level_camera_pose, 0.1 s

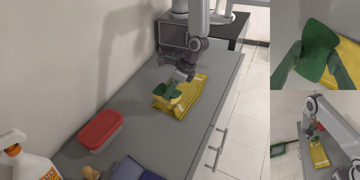R 68 520 595, -42 90 8, 36 9 93, 43. Camera 1434, -7 64 76, 99 11 0
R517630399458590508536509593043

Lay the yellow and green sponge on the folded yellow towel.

R523631406460590516550507586041
